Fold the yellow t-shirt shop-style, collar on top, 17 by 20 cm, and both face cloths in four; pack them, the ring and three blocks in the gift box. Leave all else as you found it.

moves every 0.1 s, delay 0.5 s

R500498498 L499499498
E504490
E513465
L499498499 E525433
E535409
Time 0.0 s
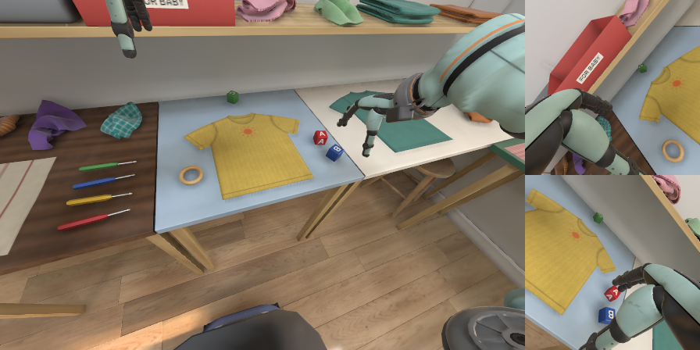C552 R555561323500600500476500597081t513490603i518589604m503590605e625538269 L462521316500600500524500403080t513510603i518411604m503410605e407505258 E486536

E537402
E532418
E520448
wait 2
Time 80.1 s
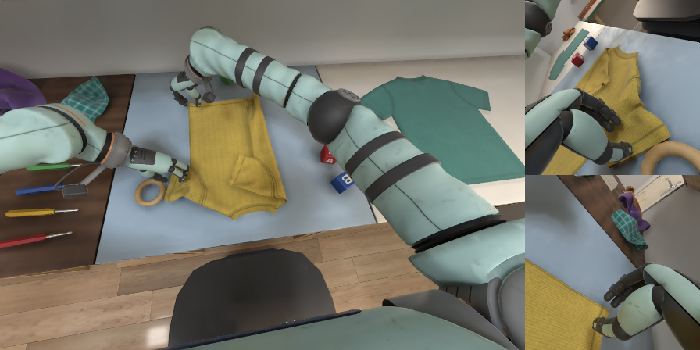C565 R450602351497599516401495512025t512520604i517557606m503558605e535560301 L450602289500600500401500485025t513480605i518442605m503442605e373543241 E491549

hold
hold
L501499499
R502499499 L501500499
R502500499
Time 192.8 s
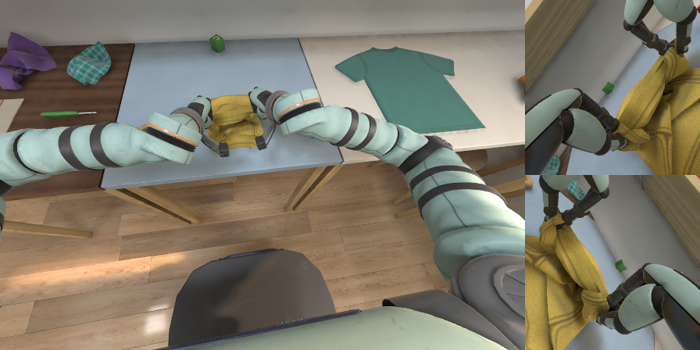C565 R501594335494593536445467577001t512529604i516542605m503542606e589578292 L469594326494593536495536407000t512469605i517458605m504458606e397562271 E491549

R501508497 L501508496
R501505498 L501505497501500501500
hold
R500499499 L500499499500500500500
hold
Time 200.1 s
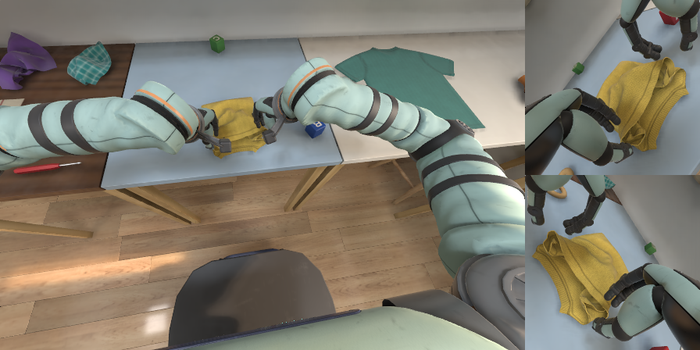C565 R505591320500600500444500583026t513520604i518558605m503559605e590568296 L473591311500600500496500400026t513480605i518441605m504442605e399554274 E491549

R494496520500498501500 L494496519500496500500
R493496523500498501500 L493496523500496501500
R492496525501497500500 L493496525501496501500
R492497525501497500500 L493496524501496500500
R492498524501497500500 L492497524501496500500
R492498524 L493498524501495500500
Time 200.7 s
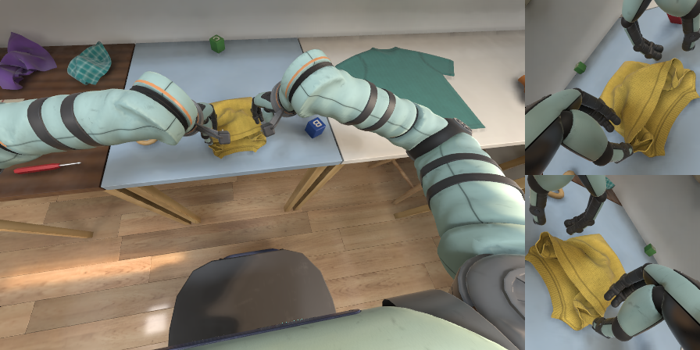C565 R504590326500600500443500582026t513520604i518558605m503559605e587568297 L472590316501600500499500400026t513480605i518441605m504442605e399554275 E491549

R491498524500498501500 L493499524500495500500
R491500523500497501500 L493500524500496500500
R492502523501497500500 L493502523501497500500
R492505523501497500500 L493506523501497500500
R491508522501497500500 L493508523501497500500
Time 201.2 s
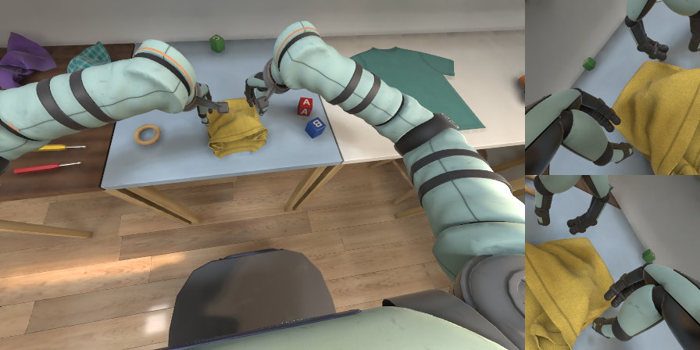C565 R499589340500600500439500579026t513520604i518558605m503559605e580567300 L468589330500600500507500400026t513480605i518441605m504442605e402553276 E491549

R492510521501498500500 L494510521501497500500
R493510519501498500500 L495510519501497500500
R494508514 L496508514501498500500
R496505509501499501500 L497505509501498500500
R499502504 L499502504
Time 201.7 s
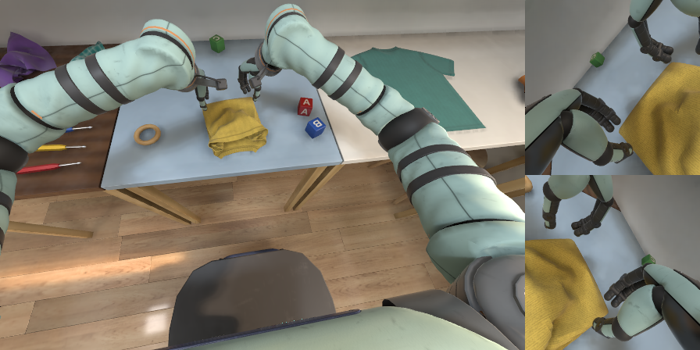C565 R494592353500600499435501576026t513520604i518558605m503559605e571567302 L464592344500600499514499401026t513480605i518441605m504442605e406555279 E491549

hold
R500498498
hold
hold
R500501499 L500500499
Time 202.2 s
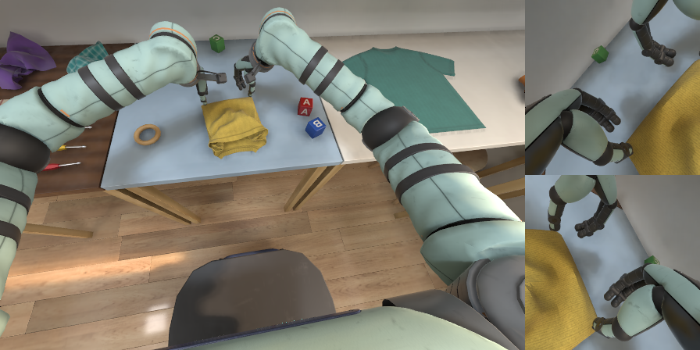C565 R491596362500600500432500573026t513520604i518558605m503559605e566568302 L461597353500600499519499402026t513480605i518441605m504442605e409558280 E491549

R499503500 L501502499
R499505500 L501505498
R499507500 L500507498
R499508500 L500508499
R500509499 L500509499
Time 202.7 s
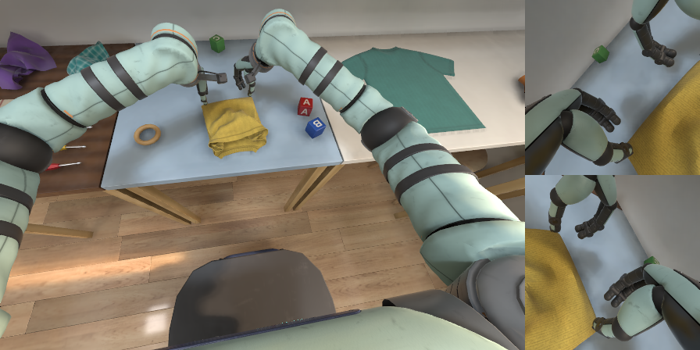C565 R491597362499600500432500574026t513520604i518558605m503559605e566568302 L461597353500600500519500402026t513480605i518441605m504442605e409558280 E491549

R500509499 L500509498
R500508499 L501508498
R500506498 L501506499
R501503498 L500504499
R501501499
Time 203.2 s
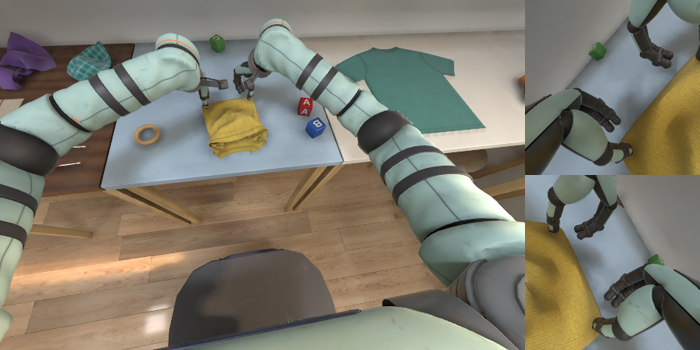C565 R490602362499600500432500574026t513520604i518558605m503559605e565570301 L461602353500600500519500402026t513480605i518441605m504442605e409561279 E491549

hold
Lt500499500
hold
hold
L500500499
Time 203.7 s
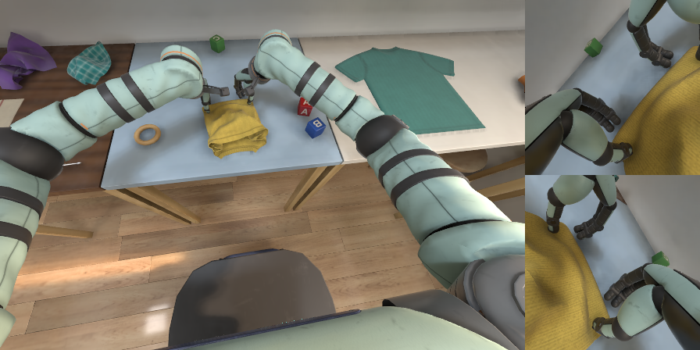C565 R490605363499600500432500574026t513520604i518558605m503559605e565572301 L461605353500600500519500402026t513480604i518441605m504442605e410562279 E491549

R500500499t499500501
hold
hold
R500501499t499499500 L500500500
hold
L500500499
R501500500t500499500 L500501499t499500500
hold
hold
R500501499 Lt500501500
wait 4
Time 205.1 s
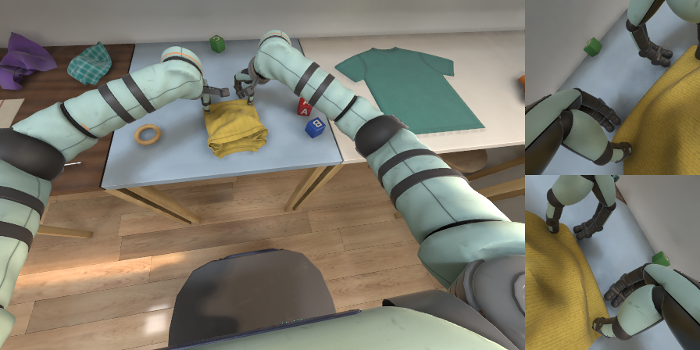C565 R490606363499600500432500574026t512520605i518558605m503559605e564572301 L461606353500600500519500402026t513480604i518441605m504442605e410563279 E491549

Rt500499500
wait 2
Rt500505500i500496500m500495500 Lt500496500i500504500m500505500
hold
Ri500496500 Lt500496500
Rt500505500i500496500m500495500 Lt500496500i500504500m500505500
Rt500505500i500496500m500495500 Lt500496500i500504500m500505500
Rt500505500i500496500m500495500 Lt500496500i500504500
Rt500506500i500495500m500495500 Lt500495500i500505500m500505500
R501502500t500506500i500495500m500495500 Lt500495500i500505500m500505500
Rt500507500i500495500m500495500 Lt500494500i500505500m500505500
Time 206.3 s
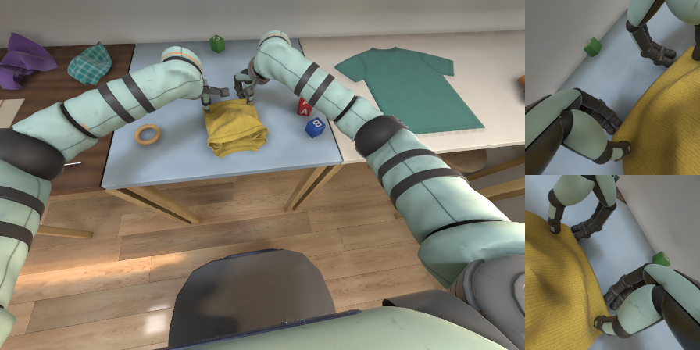C565 R490605363499600500432500573018t512523605i518554605m503553605e564572301 L461606353500600500519500402018t513477604i518445605m504447605e410563279 E491549

R500501500t500502499i500494500m500494500 L500501500t500493500i500505500m500506500
Ri500494500m500494500 Lt500494499i500506500m500507499
Ri500493499m500494499 Lt500497499i500506500m500507499
Ri500492498m501494499 Li500507499m500508499
Rt500507498i499495498m501497498 Li500508498
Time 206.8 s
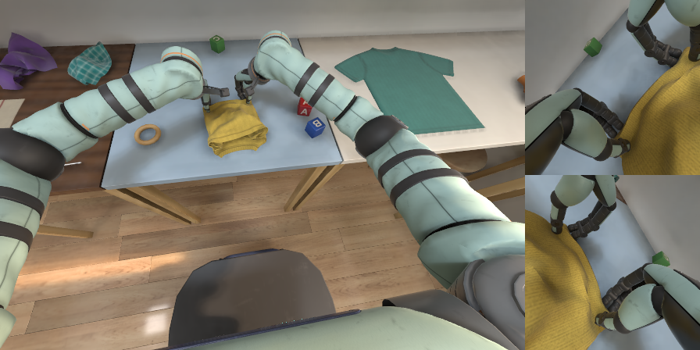C565 R490605363499600500432500573008t512527606i518549606m503546606e564572302 L461606353500600500519500402010t513475605i518451606m504453606e410563280 E491549

Rt501515495i499492496m501496497 L500500499t501487497i499507497m500505497
Rt502523492i498487494m501493496 Lt502478493i498512495m501507495
R501501499t502525491i499487494m500492496 Lt503472489i498515493m501508494
L499501499i498515493
Lt503476490
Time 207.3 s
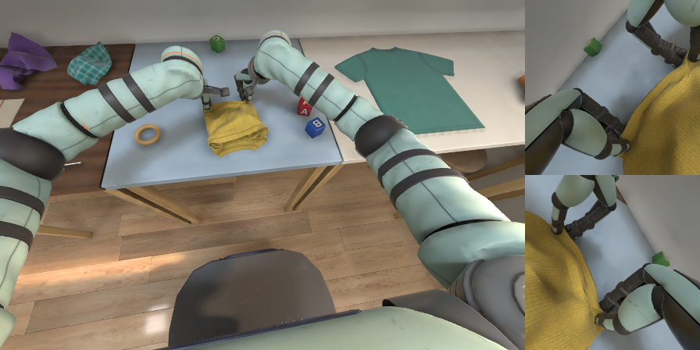C565 R490605363499600500432500573002t513526605i518542605m504540606e564572301 L461605353500600500519500402005t513475605i518457606m503458607e410563279 E491549

Rt503525490i500485493m502492496
hold
L500502499
hold
R500502500i499484492 L500501499
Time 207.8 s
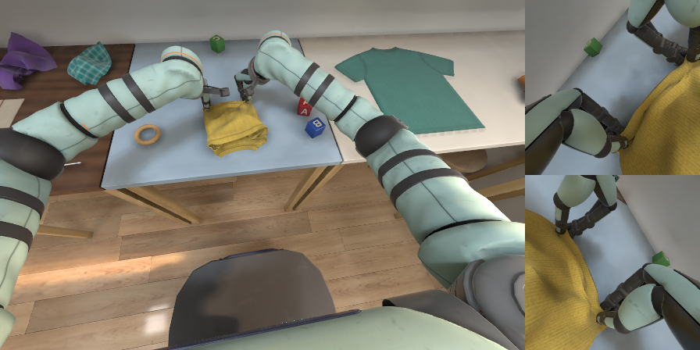C565 R490606363499600500432500573000t512529605i516542605m502540606e564572301 L461606353500600500519500402000t512471605i518457606m504459606e410563279 E491549

hold
Rm503491495
hold
Ri497484493
R501501499
hold
L500502499
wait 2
R500499499 L500499499
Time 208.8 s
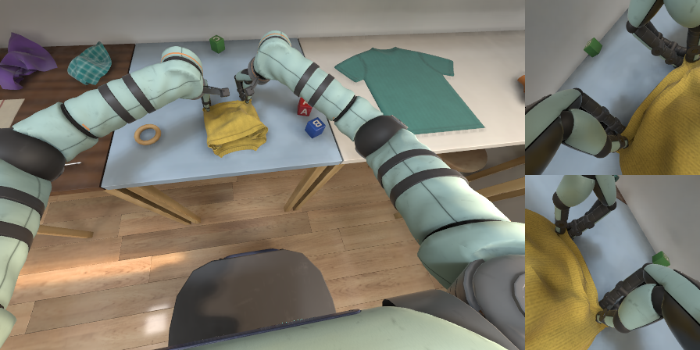C565 R490606363499600500432500573000t513529605i518542605m502540606e564572301 L461606353500600500519500402000t512471605i518457606m504459606e410563279 E491549

R501497499 L500497499
R501493498500500499500 L500493498
R501489496 L500489497
R501487495 L501487496
R501486496 L501486495
R502486496 L501487495500500501500
R502487495 L501487495
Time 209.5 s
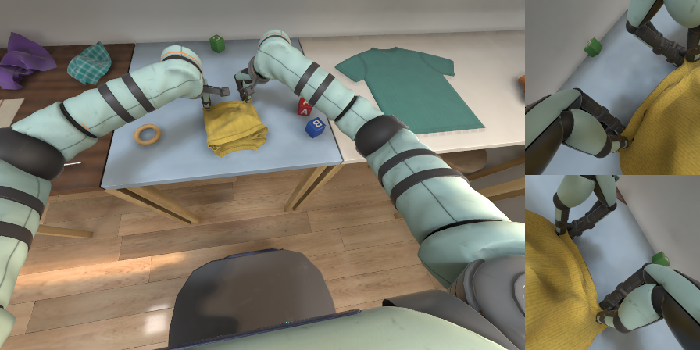C565 R490605362500600500432500574000t513529605i518542605m502540606e565571301 L462605353500600500519500402000t512471605i518458606m504459606e410562279 E491549

R502488494 L501487494
R501488494 L502488494
R502488493 L502488494
R502488493 L502487493
R502488493 L502487492
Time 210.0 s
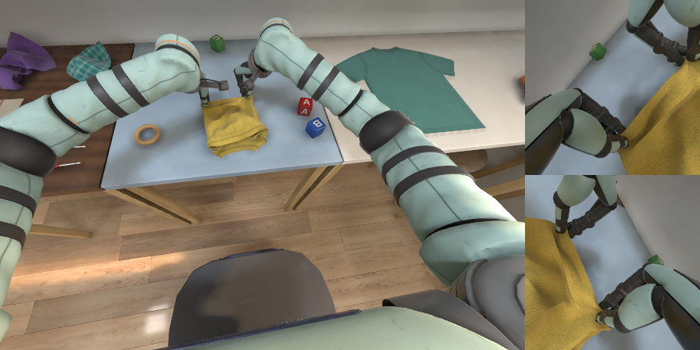C565 R491598361500600500432500574000t513529605i518542605m502539606e566569302 L462599351499600500519500402000t512471605i518458606m504459606e409559279 E491549

R503488492 L502488492
R503488491 L502489492
R503488491 L503489491
R502489491 L503489491
R503490492 L502490492
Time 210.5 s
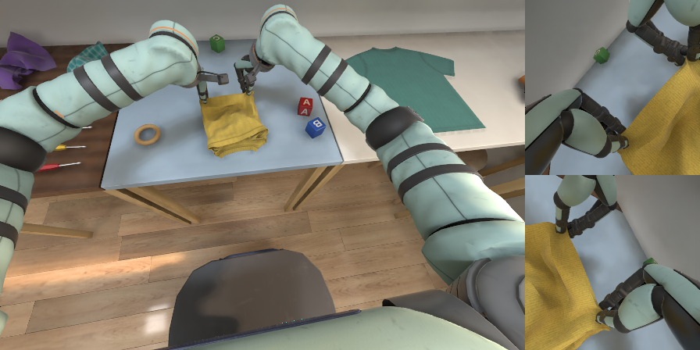C565 R492593358500600500432500574000t513529605i518542605m502539606e568567302 L463593348499600500519500402000t512471605i518458606m504459606e408557279 E491549

R502492494 L502492493
R501494495 L502494495
L501497497
R501498498 L500498498
hold
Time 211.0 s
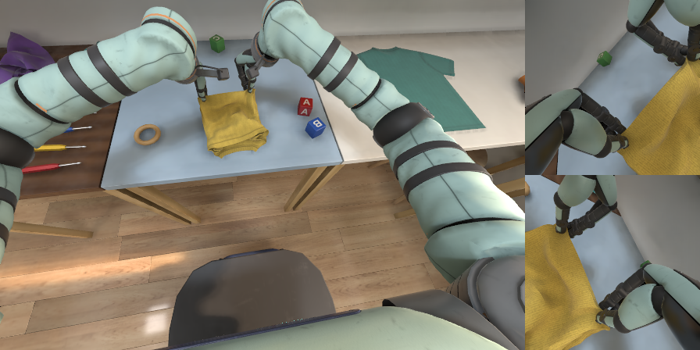C565 R493587353500600500432500574000t513529605i518542605m502539606e571565303 L464587344499600500519500402000t512471605i518458606m504459606e406553279 E491549

hold
hold
hold
hold
hold
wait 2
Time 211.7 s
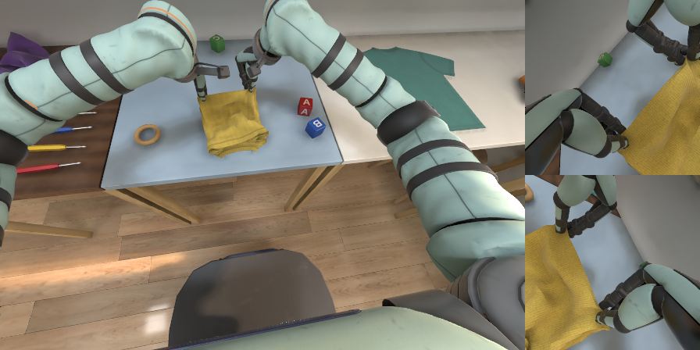C565 R494585352500600500432500574000t513529605i518542605m502539605e572564303 L465585342499600500519500402000t512471605i518458606m504459606e406552279 E491549

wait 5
R500496497 L501496497
R501493495 L501494495
R502490493 L502490492
R503488491 L503488490
R503486490 L503486489
R503486489 L503485489
R503485489 L503485489
R503485489 L503485489500500499500
R502485489 L503485489
R502485490 L503485489
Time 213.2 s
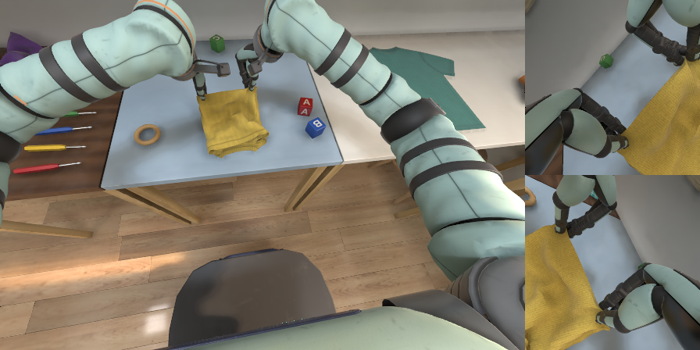C565 R494581349500600500432500574000t513529605i518542605m502539605e574562303 L465581339499600500519500402000t512471605i518458606m504459606e405549279 E491549

R503484490 L502485490
R503484489 L502484490
R503485489501500500500 L503484490500501500500
R503484489 L503484490
R503484489501501500500 L503485490501501500500
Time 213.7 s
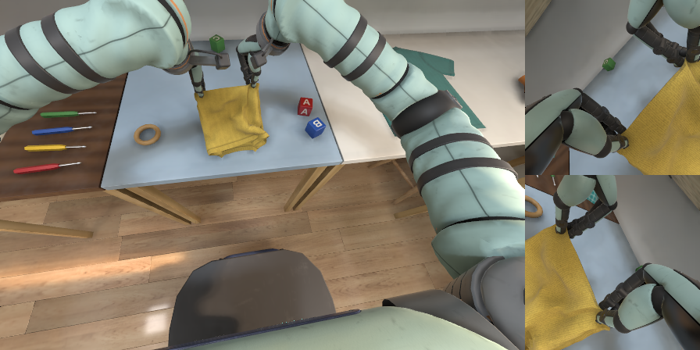C565 R496575344500600500432500574000t513529605i518542605m502539605e576558303 L467575334500600501519500402000t512471605i518458606m504459606e404544279 E491549

R503485488502501500500 L502485489502501500500
R503485487502501500500 L502484489502502501500
R503484488501502500500 L503484489502502501500
R503484489501502500500 L503484490
R502484490502501500500 L502484492501501500500
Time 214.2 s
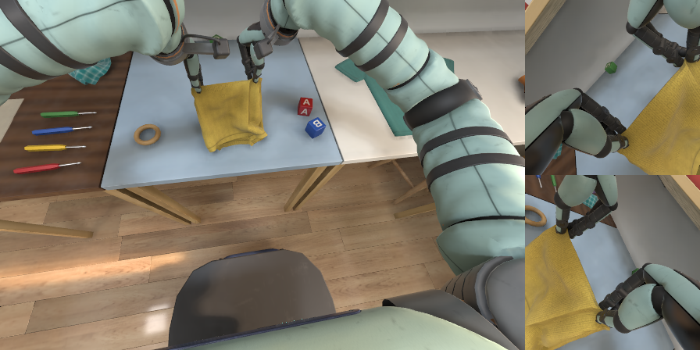C565 R497566338500600502432499574000t513529605i518542605m502539605e579552304 L469566329500600501518501402000t512471605i518458605m504459606e404537279 E491549

R502484491502501501500 L501484493502502500500
R502484493502501501500 L501484494502502500500
R501484495502502500500e497494501 L501483497502502501500
R500483497503503500500 L500483498503502501500
R500482498503503501500 L500483499504503501500
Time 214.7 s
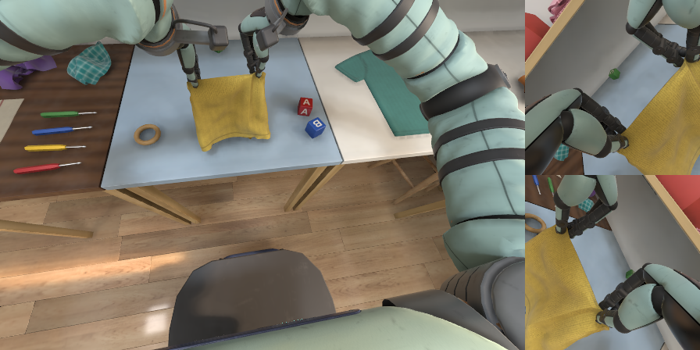C565 R499558333500600505435496576000t513529605i518542605m502539605e582545304 L470558324499600504515504401000t513471605i518458606m504459606e403530277 E491549

R501482498503503501500 L500482499504503501500
R501482498504503501500 L500482499503503501500
R500482498504503501500 L500482500503503501500e501501501
R500482498503503501500t503525490 L500482501504503501500
R500482498503503501500 L500482501504503501500
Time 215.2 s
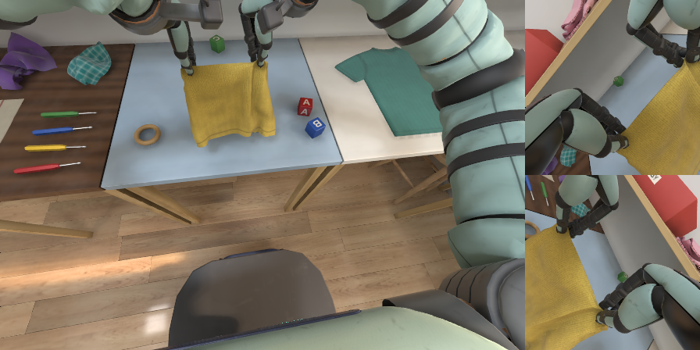C565 R499550330499600510438492578000t513529605i518542605m502539605e581540304 L470550323499600509511509401000t513470605i518458606m504459606e403526276 E491549

R500483498504503501500 L499482502504503501500
R500484498504503501500 L499484503503503501500
R500486498 L500487502502502501500
R500490498501501500500 L500491501502501500500
R501494499501501500500 L500495500
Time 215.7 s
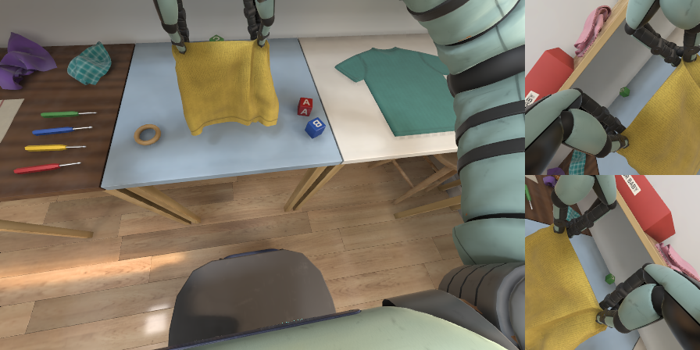C565 R500541330497599516443486581000t513529605i518542605m502539605e581533303 L470541324498599516505516401000t513470605i518458606m504459606e403524276 E491549

hold
L500498499
hold
hold
hold
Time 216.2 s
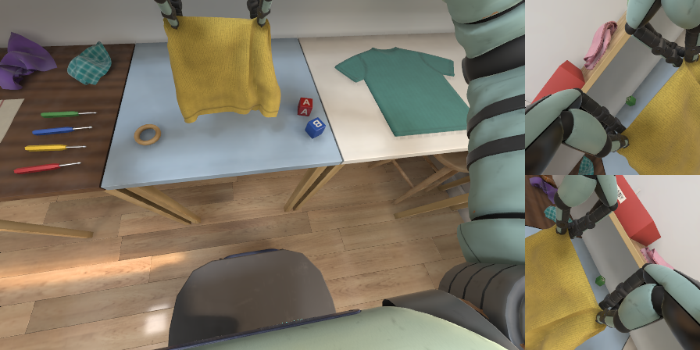C565 R500535330497598520446481582000t513529605i518542605m502539605e580529303 L470535325497598520501520402000t513470605i518458606m504459606e403523276 E491549

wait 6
R500497498 L500497499
R500494498 L500494498e500495498
R500490497e502489496 L500490497e499488495
R500486496501500500500e504482493 L501485497501500500500e500483493
R501482497e504480491 L501482497e500480492
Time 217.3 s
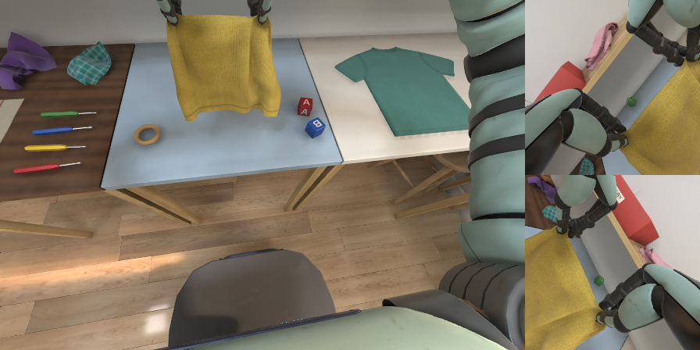C565 R500535330497598521446481582000t513529605i518542605m502539605e580529303 L470535325497598521501521402000t513469604i518458606m504460605e403522276 E491549

R500479498e503477490 L500479497e501477490
R500477498e502475490 L500477498e501476490
R500475498e501475490 L500475498e502475491
R500472499e500473490 L500473499e503473491
R500472499e500473490 L500472499e503473491
